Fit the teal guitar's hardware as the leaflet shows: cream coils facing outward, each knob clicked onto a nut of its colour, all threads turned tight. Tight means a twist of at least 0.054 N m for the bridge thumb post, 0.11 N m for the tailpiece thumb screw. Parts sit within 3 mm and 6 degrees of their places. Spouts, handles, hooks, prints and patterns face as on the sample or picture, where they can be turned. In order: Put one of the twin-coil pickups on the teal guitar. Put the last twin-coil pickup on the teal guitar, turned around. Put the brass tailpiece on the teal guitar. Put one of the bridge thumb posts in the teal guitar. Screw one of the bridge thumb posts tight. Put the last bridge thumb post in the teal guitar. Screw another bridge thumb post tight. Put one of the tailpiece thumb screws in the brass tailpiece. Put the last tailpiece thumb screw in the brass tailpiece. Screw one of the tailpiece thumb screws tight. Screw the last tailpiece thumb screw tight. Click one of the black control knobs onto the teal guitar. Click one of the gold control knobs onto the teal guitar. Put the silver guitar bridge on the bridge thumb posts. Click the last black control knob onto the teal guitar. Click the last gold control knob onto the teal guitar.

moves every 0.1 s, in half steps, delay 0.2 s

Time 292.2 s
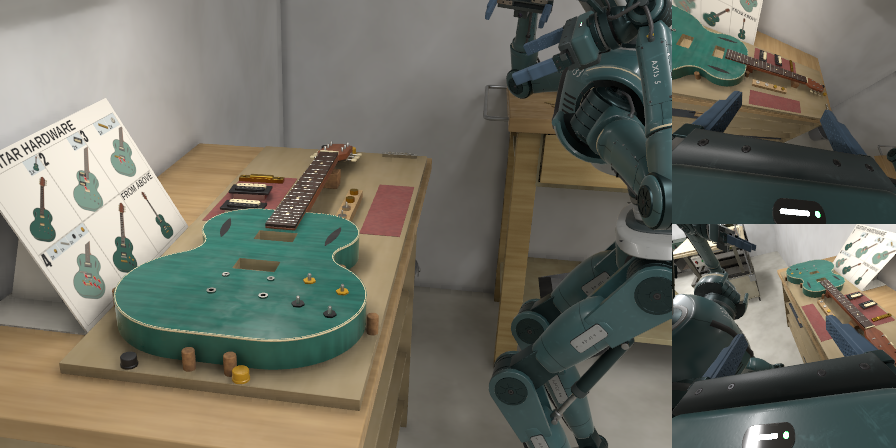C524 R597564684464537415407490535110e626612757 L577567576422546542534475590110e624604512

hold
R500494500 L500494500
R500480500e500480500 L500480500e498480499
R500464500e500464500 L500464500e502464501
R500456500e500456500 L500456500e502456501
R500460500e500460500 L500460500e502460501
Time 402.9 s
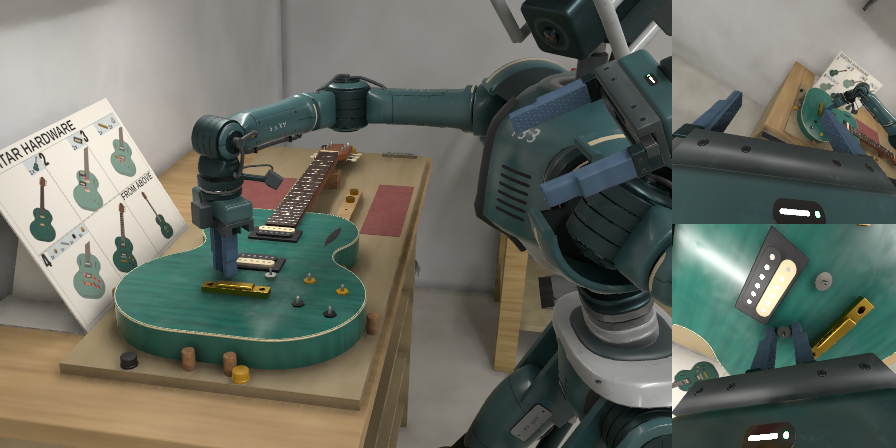C524 R455639515501600500559500419023e502584574 L540555411411546509496475597110e609593370

R500500500500606500500
R500500500500608500500
R500500500500610500500
R500500500500610500500
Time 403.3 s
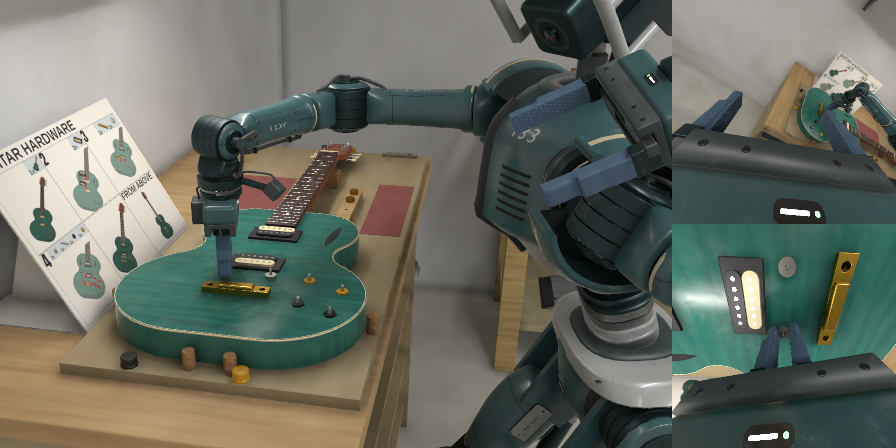C524 R455639515501600500510500400016e502585574 L540555411411546509496475597110e609593370

R500500500500608500500
R500500500500608500500
R500500500500610500500
R500500500500610500500
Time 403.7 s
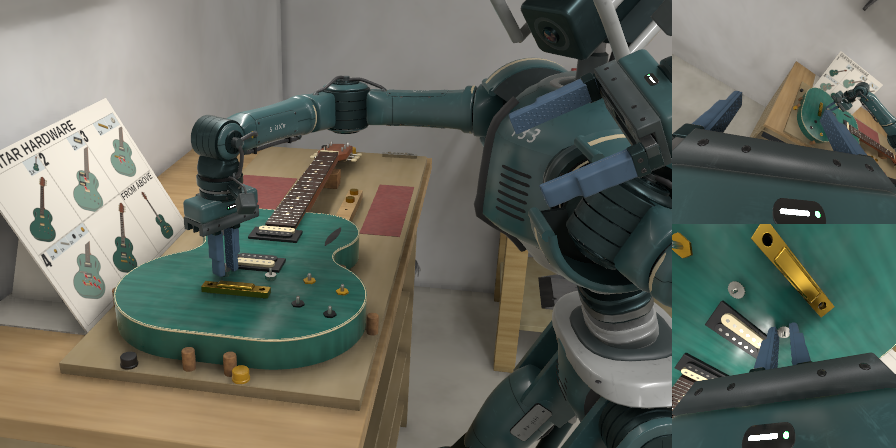C524 R455640515501600501426501433016e502585574 L540555411411546509496475597110e609593370

R500500500499608502500
R500500500499608502500
R498500499500610500500
R500500500500610500500
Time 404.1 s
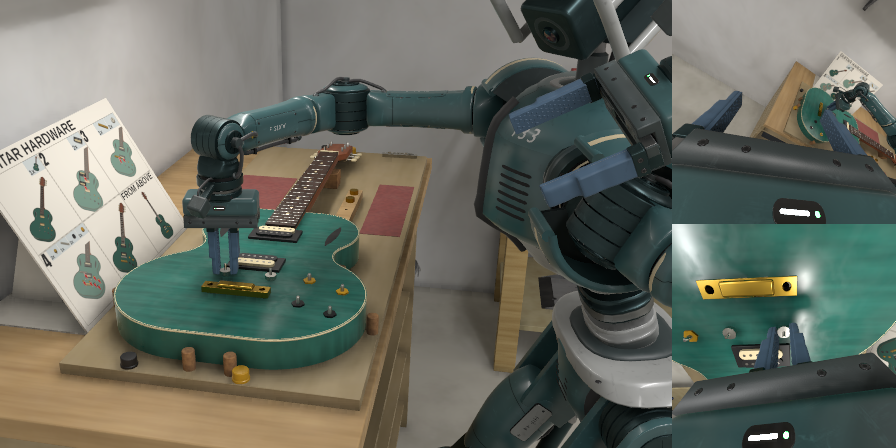C524 R455640515501600500400501509016e502586574 L540555411411546509496475597110e609593370

R500500500500610500500
R498500499500610500500
R498500499500608500500
R498500499500608500500
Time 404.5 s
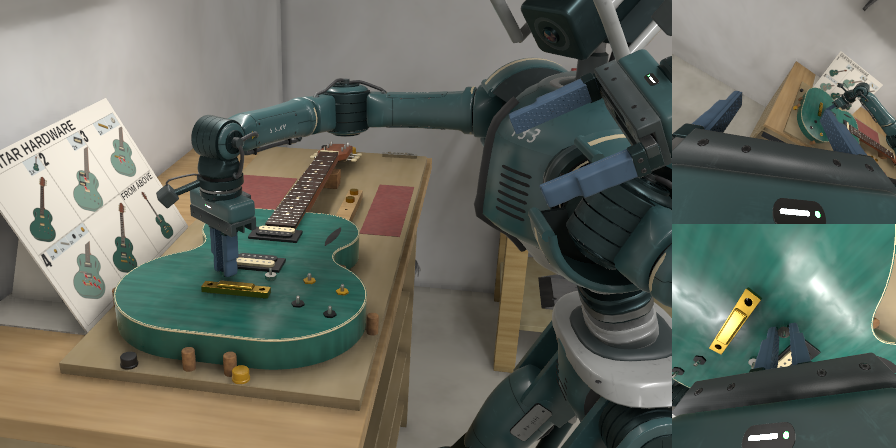C524 R455640515501600500431501573016e502586574 L540555411411546509496475597110e609593370

R498500499500610500500
R498500499500610500500
R498500499502608501500
R500500500502608501500
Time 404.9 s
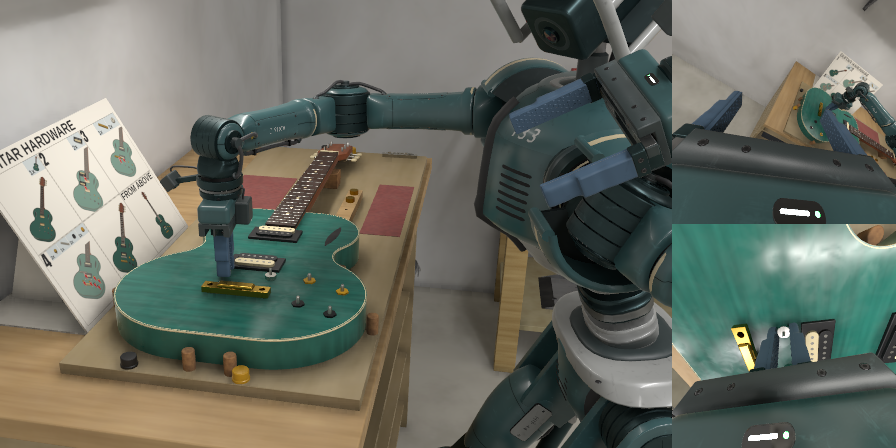C524 R455640515502600500507500600016e502587574 L540555411411546509496475597110e609593370

R500500500500610500500
R500500500500610500500
R500500500500610500500e498494499
R500500500500606500500
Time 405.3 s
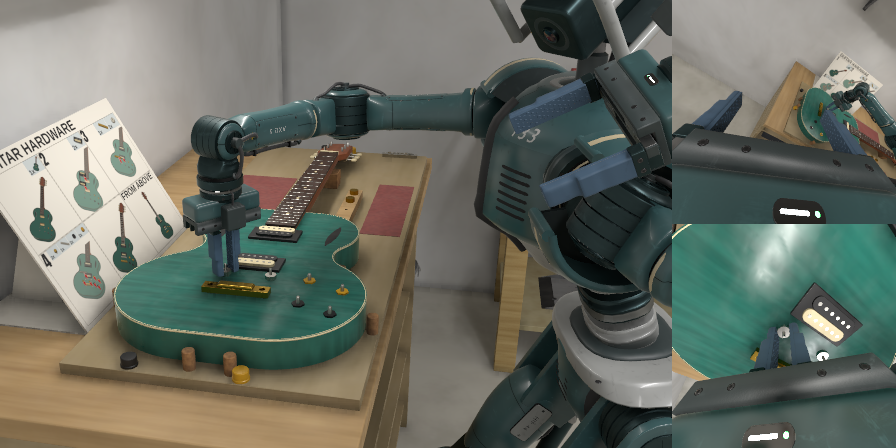C524 R455640515501600500584499554016e502588574 L540555411411546509496475597110e609593370

R500500500500588500500
R500500500500566500500
R500500500500536500500
hold
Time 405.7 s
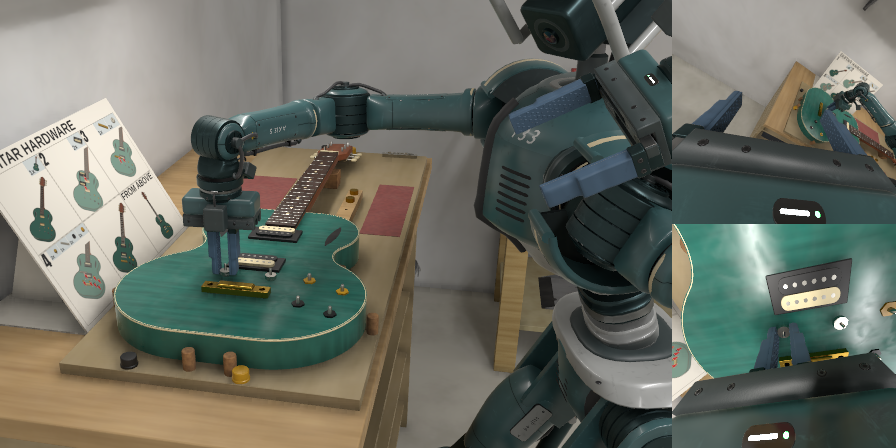C524 R455640515501600500599499488016e502588574 L540555411411546509496475597110e609593370

hold
R500500500500484500510
R500500500500464500506
R500500500500434500500
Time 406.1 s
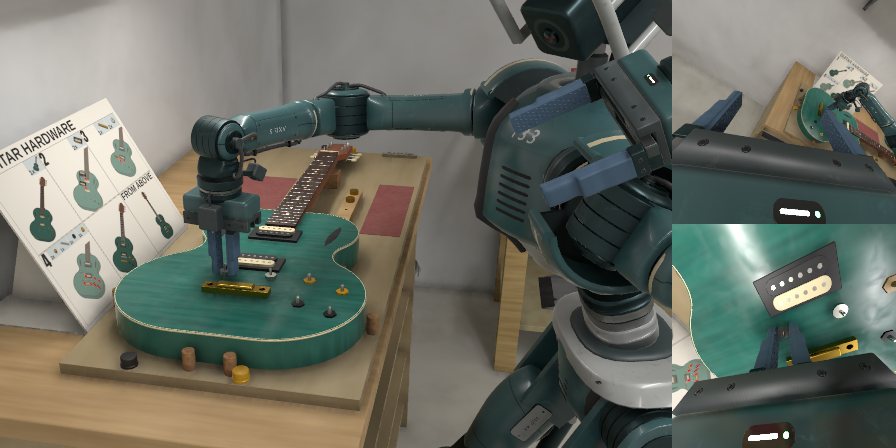C524 R455640515501600500594499466016e502588574 L540555411411546509496475597110e609593370

R500500500500406500500
R500500500500394500500
R500500500500390500500
R500500500500390500500
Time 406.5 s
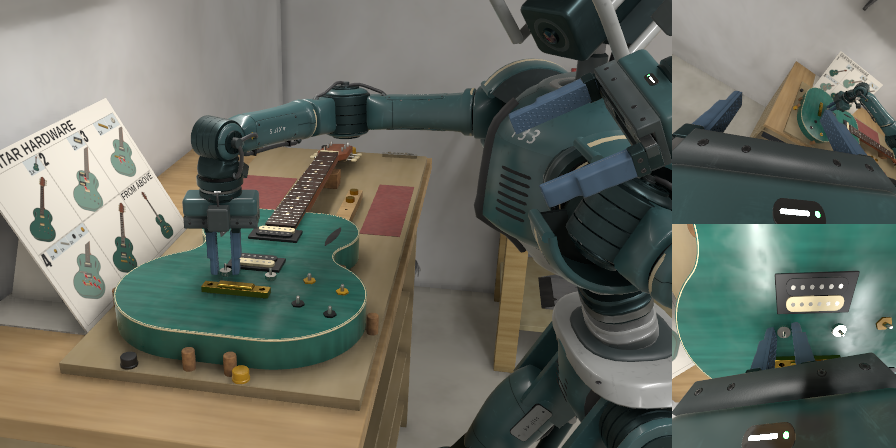C524 R455640515501600500599499513022e502588574 L540555411411546509496475597110e609593370

R500500500500390500500
R500500500500390500500
R500500500500390500500
R500500500500392500500
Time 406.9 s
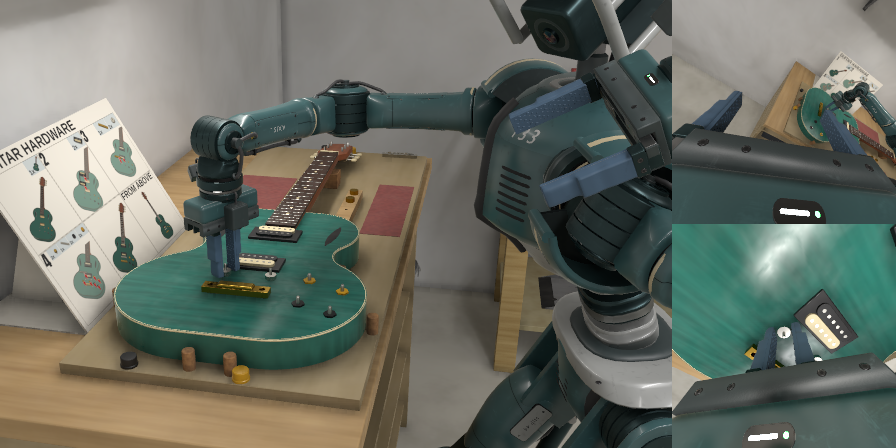C524 R455640515502600500557499582022e502587574 L540555411411546509496475597110e609593370

R500500500500392500500
R500500500500390500500
R500500500500390500500
R500500500500390500500
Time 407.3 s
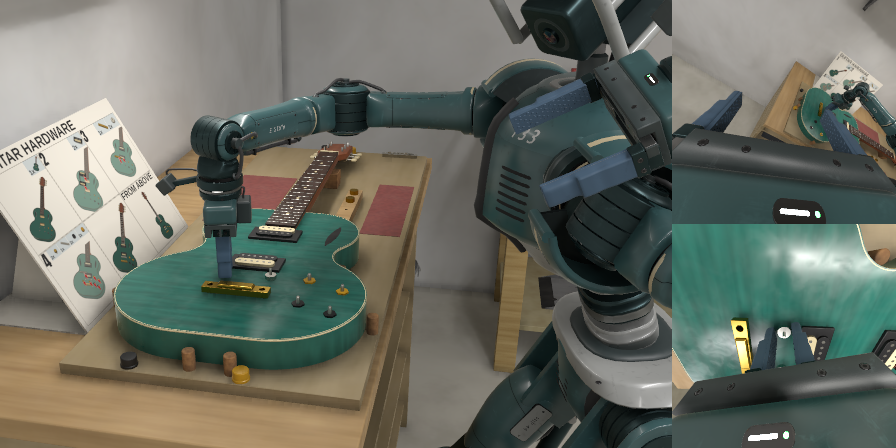C524 R455640515501600501489500599022e502586574 L540555411411546509496475597110e609593370

R500500500498390499500
R500500500498392499500
R499500502500392500500
R500500500500390500500
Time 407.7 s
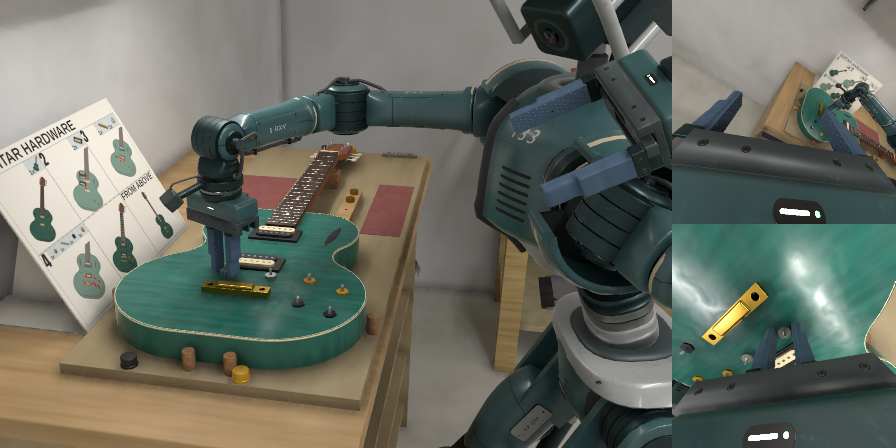C524 R455640515501600501419501559022e502586574 L540555411411546509496475597110e609593370

R500500500500390500500
R498500499500390500500
R500500500500390500500
R500500500500392500500
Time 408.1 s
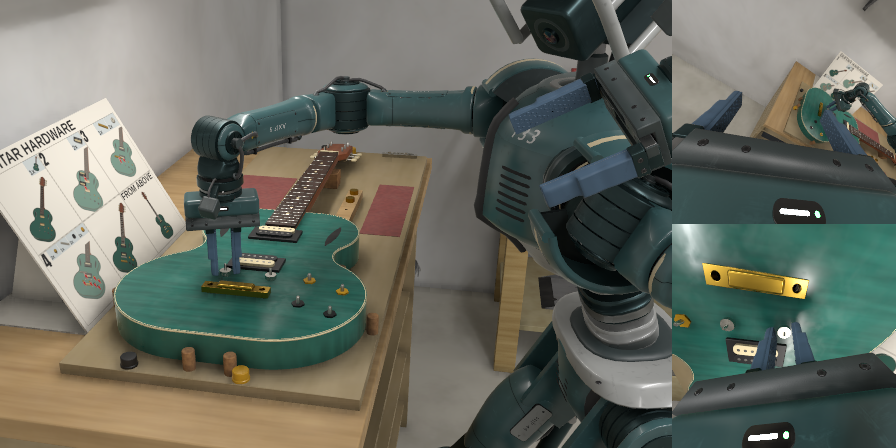C524 R455640515501600500402501480022e502585574 L540555411411546509496475597110e609593370

R500500500500392500500
R500500500500390500500
R500500500500390500500
R500500500500390500500
